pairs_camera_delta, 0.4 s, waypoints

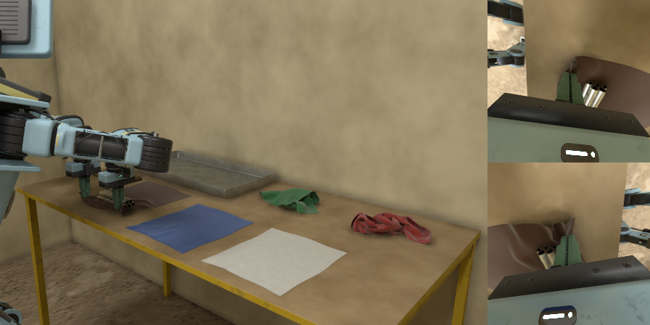R -420 143 1544, -1 97 26, -65 19 -73, 2. L -565 111 1642, -1 97 25, 65 -19 74, 2. Base. Camera 1366, 1 -97 -26

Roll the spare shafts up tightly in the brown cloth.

R: position x=+4 y=-11 z=+1 rotation rx=+0.1 ry=+0.1 rz=-0.1 grip=-2 | L: position x=+6 y=-14 z=+5 rotation rx=-0.3 ry=+0.1 rz=+0.0 grip=-2 | base forward=+0 left=+0 turn_left=+0.0
